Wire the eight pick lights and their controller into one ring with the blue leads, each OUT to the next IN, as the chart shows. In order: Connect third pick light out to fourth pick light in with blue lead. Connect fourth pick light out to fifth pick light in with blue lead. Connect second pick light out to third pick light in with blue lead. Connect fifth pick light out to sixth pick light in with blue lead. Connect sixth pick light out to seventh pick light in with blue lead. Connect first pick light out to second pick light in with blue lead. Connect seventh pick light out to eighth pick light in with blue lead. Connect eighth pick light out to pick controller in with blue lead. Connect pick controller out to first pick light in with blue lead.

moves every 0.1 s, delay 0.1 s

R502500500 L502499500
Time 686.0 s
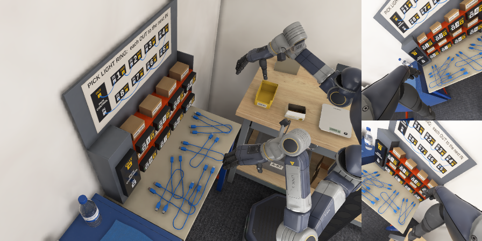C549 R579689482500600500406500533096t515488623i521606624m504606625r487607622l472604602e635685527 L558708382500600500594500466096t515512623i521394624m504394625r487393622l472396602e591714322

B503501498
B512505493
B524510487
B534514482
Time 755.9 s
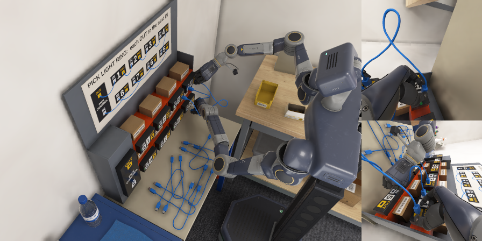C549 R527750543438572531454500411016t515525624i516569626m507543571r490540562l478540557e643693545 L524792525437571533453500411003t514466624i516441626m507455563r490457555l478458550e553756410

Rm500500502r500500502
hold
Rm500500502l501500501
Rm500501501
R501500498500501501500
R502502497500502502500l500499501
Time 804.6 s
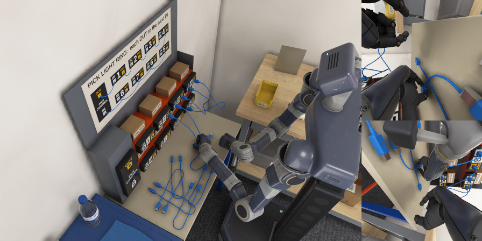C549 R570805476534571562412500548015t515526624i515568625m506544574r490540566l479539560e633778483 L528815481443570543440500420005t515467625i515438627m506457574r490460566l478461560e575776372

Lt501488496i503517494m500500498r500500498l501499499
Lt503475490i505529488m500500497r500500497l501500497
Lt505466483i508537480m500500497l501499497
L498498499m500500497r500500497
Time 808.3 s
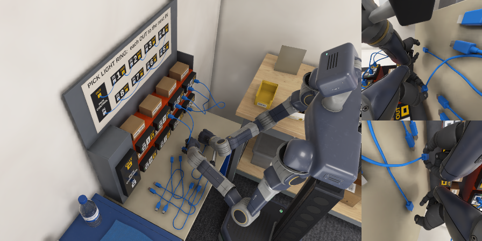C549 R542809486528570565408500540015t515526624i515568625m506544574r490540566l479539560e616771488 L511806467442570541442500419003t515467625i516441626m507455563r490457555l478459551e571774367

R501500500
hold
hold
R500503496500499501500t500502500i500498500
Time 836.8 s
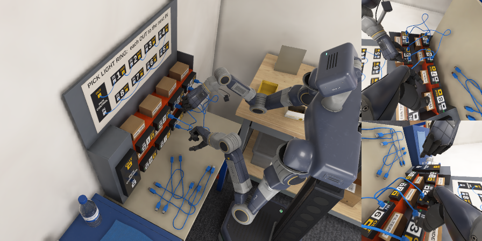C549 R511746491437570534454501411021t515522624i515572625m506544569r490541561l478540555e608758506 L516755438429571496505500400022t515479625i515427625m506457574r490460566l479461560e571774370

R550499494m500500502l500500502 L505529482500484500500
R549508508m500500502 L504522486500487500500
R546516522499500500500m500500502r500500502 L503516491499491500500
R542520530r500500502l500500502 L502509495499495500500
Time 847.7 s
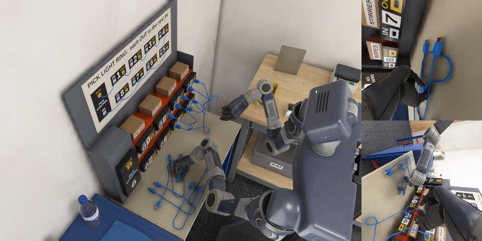C549 R557753481437571533453500412015t515526624i515568625m506544574r490540566l479539559e623775453 L502815431480582446594500466004t515467624i516442625m507455562r490457556l478458551e543761371

hold
hold
hold
hold
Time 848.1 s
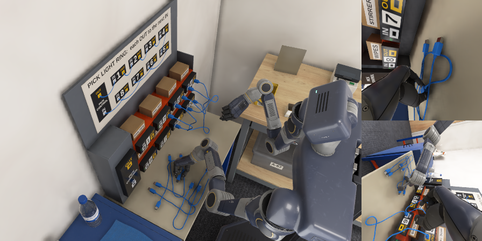C549 R557753482437571533453500412015t515526624i515568625m506544574r490540566l479539559e623775453 L502815431480582446594500466004t514467624i516442625m507455562r490457556l478458551e543761371

hold
L500500498500499500500t502487496i502513496
Lt501495499i501505499
Lt500501500i500499500
Lt500502500i500498500
L500500499t500503500i499496500
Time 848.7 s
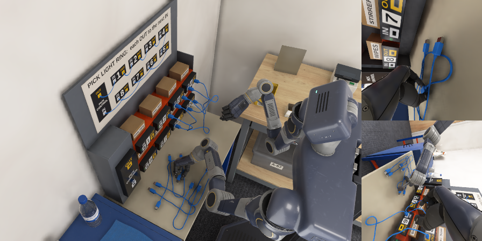C549 R557753482437571533453500412015t515526624i515568625m506544574r490540566l479539559e623775453 L502815431480582446594500466006t514469625i516442625m507455562r490457556l478458551e543761372

Lt500503500i499495500
Lt501504500i499491500m500500502r500501502l500501501
Li499491500m500501507r500502506l501502505
Lt501501500i500492500m500501505r500502504l500502504
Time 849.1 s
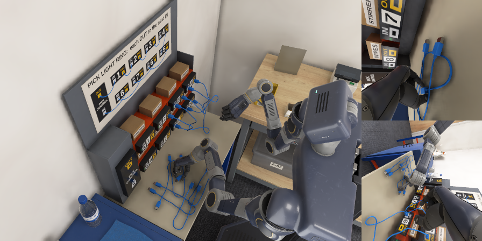C549 R557753482437571533453500412015t515526624i515568625m506544574r490540566l479539559e623775453 L502815431481582446594500466012t514473625i515437625m507455563r490457556l478458551e543761372

Li500498500m500501507r500501507l501502506
Li500501500m500500505r500501505
Lt501498500i500499500m500500506r500501505l501501504
L500498499t501493499i500504500m500500503r500500502l500500501
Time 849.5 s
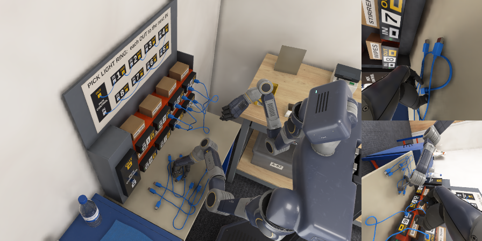C549 R557753482437571533453500412015t515526624i515568625m506544574r490540566l479539559e623775453 L502815431481582446594500466015t514474625i515431625m507457571r490459564l479461558e543761372

L500489498t502489497i501508498m500500498r500499498l500499498
R500500498 L500479498t501488497i501510498r500500497l501500497
R494505492500503500500 L499473495500501500500t500506501i500499501m499500501r500500501l500500501
R486512485499507499500 L498471490500502500500m499500502r500500502l500500502
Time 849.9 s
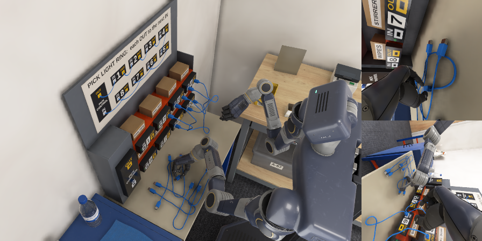C549 R557753482437571533453500412015t515526624i515568625m506544574r490540566l479539559e623775453 L502811431480582446594500466002t516464622i516438624m507456571r490459563l479461557e542761371

R477520477499511498500 L495475482499508501500r500500502l500500502
R470526472499514498500 L493479474498514502500m500500501r500500501l500500501e491513465
R466529469498515498500 L491482467498517502500t500501500
R465530469498516498500 L490483463498518502500m500500501
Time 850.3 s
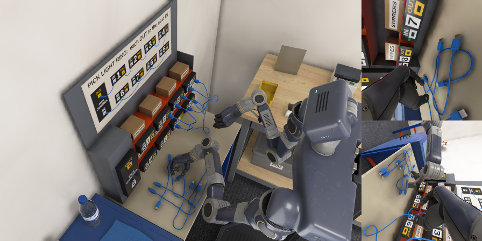C549 R548762474445573541440500420015t515526624i515568625m506544574r490540566l479539559e623779440 L500800425473581448589501455014t515474624i516433626m506457573r490460566l479461559e539765361

R464530472498517498500 L489484462498519502500
R463530475498517498500 L488484462498519503500
R463527479498517499500 L487486461498519503500
R464525483498517500500 L487488461498519503500
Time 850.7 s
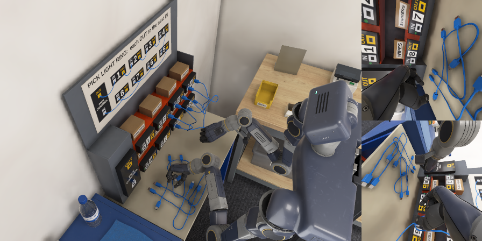C549 R532775462460577550422500437015t515526624i515568625m506544574r490540566l479539559e626780429 L494792409457579456573503432014t515474624i515433626m506457574r490460566l478461559e544773339

R464523487498517500500 L486490461498519502500
R463523489498518500500 L486491462498519502500
R462523492497519500500 L484492462498519503500
R462523494497519499500 L483493461498518504500
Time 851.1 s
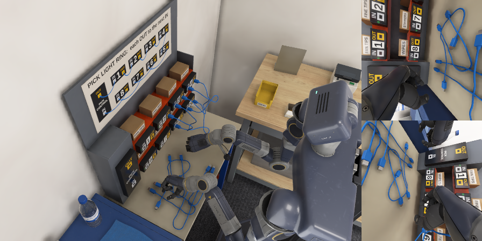C549 R517786456475579556408500460015t515526624i515568625m506544574r490540566l479539559e620779436 L488788393444577470550503414014t515474624i515433626m506457574r490460566l478461559e567779327

R463523497498518499500 L482494460497518504500
R465523499498517500500 L481495460497519503500
R467525503498512501500 L482496461498520503500
R469526506499506501500 L483495462499519503500
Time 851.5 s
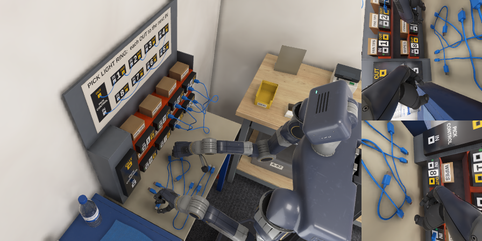C549 R501797455492581558401500486015t515526624i515568625m506544574r490540566l479539559e604775444 L479785377434573484525502403014t515474624i515433626m506457574r490460566l478461559e580780331

R476524508 L486495470499515502500e479499481
R483518508 L491496479499511501500e481498480
R491510506 L496498488499506501500
R498503503
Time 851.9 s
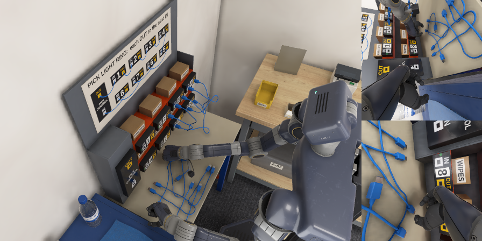C549 R490807457495582558400500491015t515526624i515568626m506544574r490540566l479539559e595771446 L472783364429571499502501400014t515474624i515433626m506457574r490460566l478461559e573779325

hold
hold
hold
hold
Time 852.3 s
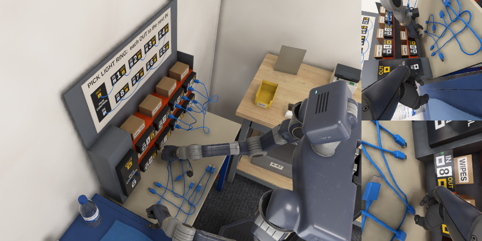C549 R489808458494582557400500491015t515526624i515568626m506544574r490540566l479539559e595771446 L472783363429570500501501400014t515474624i515433626m506457574r490460566l478461559e572779325

R501500501 L501500501
L502500501
hold
hold
hold
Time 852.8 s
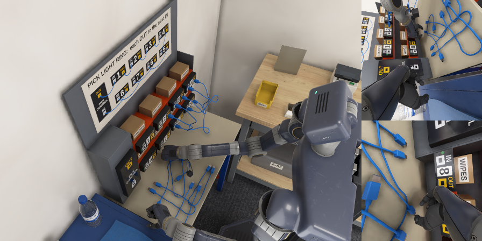C549 R489808458494582557400500491015t515526624i515568626m506544574r490540566l479539559e595771446 L472783363429570500501501400014t515474624i515433626m506457574r490460566l478461559e572779325

R502504500500499500500t500502500i500497499
R502509501t500506499i501493498m500500498r500500498l500500499
R503512501t500502500i500498500m499500500r500501500l501500500
R502511500t500505499i500496499m500500499r500500499l500500499
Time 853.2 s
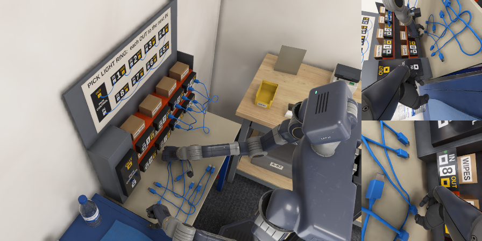C549 R490811459494582557401500490010t515529624i516563624m506544573r490540565l478539559e595771446 L472783363429570500501501400014t515474624i515433626m506457574r490460566l478461559e572779325

R501510500t500498501i500503501m500500501r500500501l500500501
R501508500500499500500i500503501
R501505500
hold
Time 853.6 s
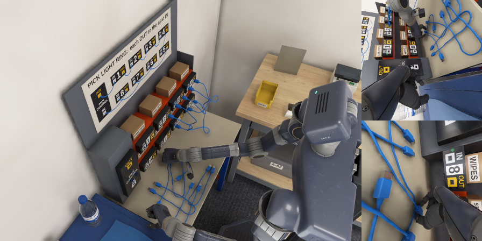C549 R490815458494582557401500489011t515528624i516565625m506543574r490540566l478539560e596772445 L472783363429570500501501400014t515474624i515433626m506457574r490460566l478461559e572779325

Rt500498500
Ri499502500
Rt500504500i499497500
Ri500496500
Rt501505500
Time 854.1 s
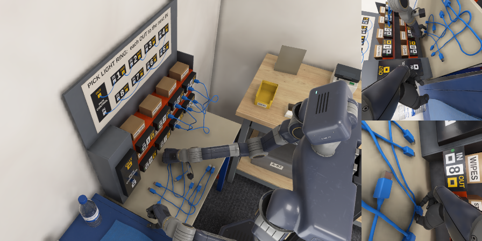C549 R490815458493582557401500489011t514529624i515565625m506543574r490540566l478539560e596772445 L472783363429570500501501400014t515474624i515433626m506457574r490460566l478461559e572779325

Rt501505500i501494500
Ri501494500
Rt501504500i501494500
Rt500501500i500496499
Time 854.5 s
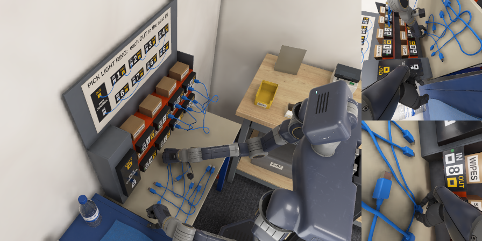C549 R490815458493582557401499489005t515533625i515562626m506543574r490540566l478539560e596772445 L472783363429570500501501400014t515474624i515433626m506457574r490460566l478461559e572779325

Rt502513495i503484494m500500499r500500499l501500499
Rt503526489i505473487m500500497r500500497l501500497
Rt504534483i507466482
R503500499t504533484m500500497r500500497l501500497
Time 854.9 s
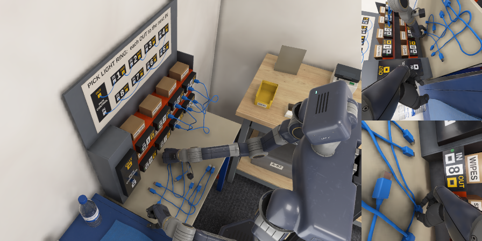C549 R490815459493582557401499489002t515535624i516559625m506544572r490540564l479539558e596772445 L472783363429570500501501400014t515474624i515433626m506457574r490460566l478461559e572779325

R504492496m500500497r500500497l500500498
R504483493499499499500m500500497l500500498
R502477489499497500500t504526489i505474488m500500497r500500497l500500498
R501476486500496500500t503518494i503481493m500500497l500501498
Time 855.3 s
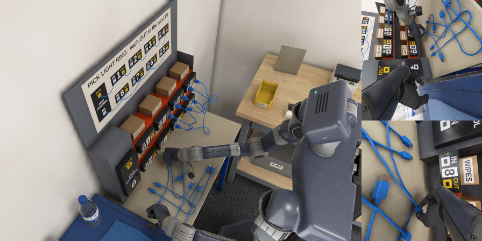C549 R491810456493582556401500488001t515535624i516559625m506544569r490540561l479540555e596772445 L472783363429570500501501400014t515474624i515433626m506457574r490460566l478461559e572779325

R500479483500492500500t503514495i503484494m500500497r500501497l500501498
R498482481500488500500m500500497l500501498e499498506
R497485479500485500500t502515495m500500497r500501498l500501498
R495485476500483500500
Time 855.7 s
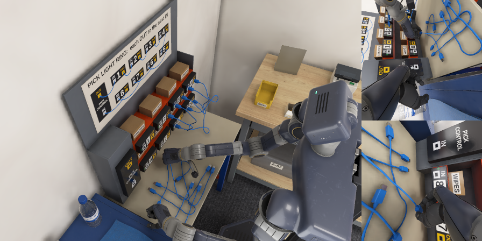C549 R489802448485582555403500474002t515534624i516560626m507544565r490541558l478541553e596772446 L472783363429570500501501400014t515474624i515433626m506457574r490460566l478461559e572779325

R494487473500482500500
R493488472500482500500m500501499r499501499l500501499
R492490471500482500500
R491493471500482500500
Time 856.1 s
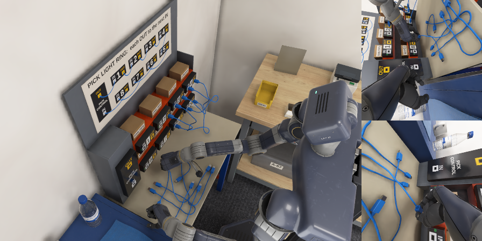C549 R485796436471582549414500449003t515534624i516559625m507545563r490541557l478542551e594770448 L472783363429570500501501400014t515474624i515433626m506457574r490460566l478461559e572779325

R490498471499482500500r500502499
R489501469499482500500
R488504468499482501500t502518494i502483494
R487507468500482501500t503521492i503480492
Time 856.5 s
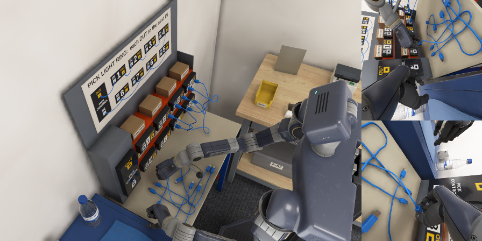C549 R480796423459582539431500428003t515534624i516559625m507545563r490543556l478542551e589767450 L472783363429570500501501400014t515474624i515433626m506457574r490460566l478461559e572779325

R487510467500482500500t503525490i504476490
R486512467499482500500t503527488i505473487
R485514467499482500500t504530486i506470485
R486514470500483500500t504533484i506467483
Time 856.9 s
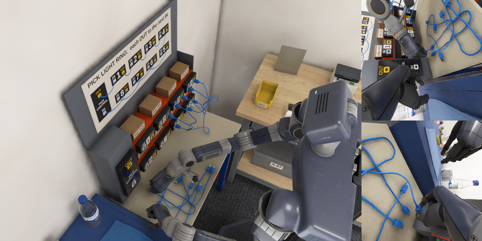C549 R473801408450582527453500412002t515535624i516559625m507545563r490543556l478542551e581762449 L472783363429570500501501400014t515474624i515433626m506457574r490460566l478461559e572779325

R489513477500486501500
R493514483499490501500
R495515488499494500500
R496516491499495500500t504529487i505470485
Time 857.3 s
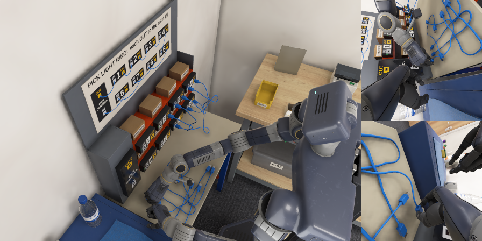C549 R468808398446582517470500405002t515535624i516559626m507545563r490543556l478542551e572756444 L472783363429570500501501400014t515474624i515433626m506457574r490460566l478461559e572779325

R497516493500496500500t503522491i503477490m500500499
R498515494500497501500t502514495i502484494l500500499
R499508497t503514495
R502505500t507516494i494484493
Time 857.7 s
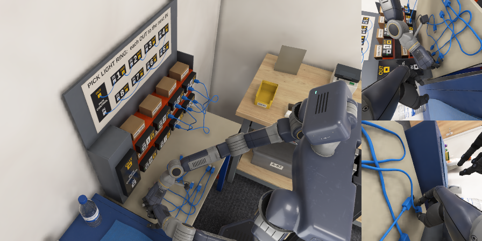C549 R465814394444582514475499403002t512535623i521558625m507545562r490543555l478542550e569754438 L472783363429570500501501400014t515474624i515433626m506457574r490460566l478461559e572779325

Rt509516495i500485495l501500500
Rt506517494i502486495m500500501
Rt504519493i503484494
Rt504522492i504480492l500500501
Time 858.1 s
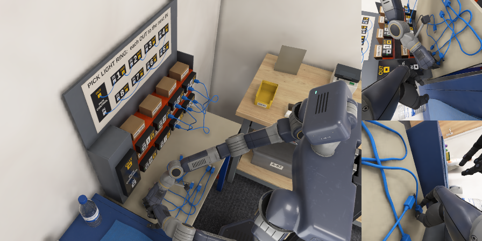C549 R465815394444582514475499403003t516534624i516559626m507545562r490544555l478542550e569754437 L472783363429570500501501400014t515474624i515433626m506457574r490460566l478461559e572779325

Rt504525490i504477490
Rt504528488i504474487
Rt504530486i502470484
Rt505533484i503467482
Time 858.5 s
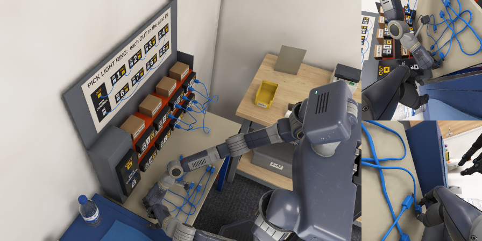C549 R465814394444582514475499403002t516535624i518559626m507545563r490544556l478542551e569754438 L472783363429570500501501400014t515474624i515433626m506457574r490460566l478461559e572779325

Rt506533484i505468483
hold
hold
hold
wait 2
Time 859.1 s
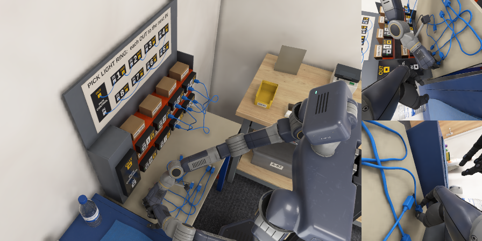C549 R465815394444582514475499403002t516535624i516559625m507545563r490544556l478542551e569755437 L472783363429570500501501400014t515474624i515433626m506457574r490460566l478461559e572779325

hold
hold
hold
hold
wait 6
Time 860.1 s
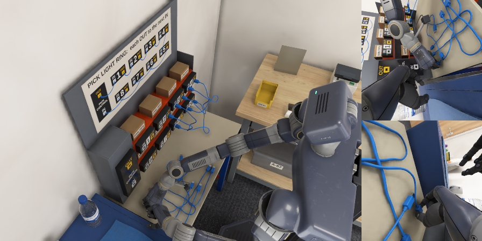C549 R465815394444582514475500403002t516535624i516559625m507545563r490544556l478542551e569755437 L472783363429570500501501400014t515474624i515433626m506457574r490460566l478461559e572779325

hold
hold
hold
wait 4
Rt504533484
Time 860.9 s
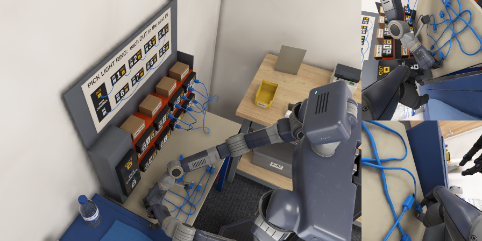C549 R465815394444582514475500403002t516535624i516559625m507545563r490544556l478542551e569755437 L472783363429570500501501400014t515474624i515433626m506457574r490460566l478461559e572779325

hold
hold
hold
hold
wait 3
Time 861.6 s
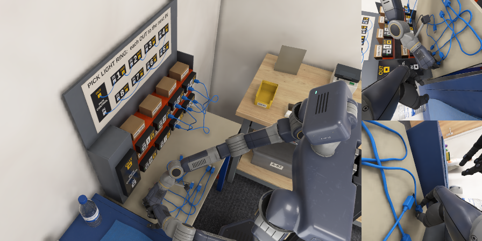C549 R465815394444582514475499403002t516535624i516559625m507545563r490544556l478542551e569755437 L472783363429570500501501400014t515474624i515433626m506457574r490460566l478461559e572779325

Rt503521492i504480492
Rt500504499i500496499
Rt500499500i499501500
Rt500498500i498502500
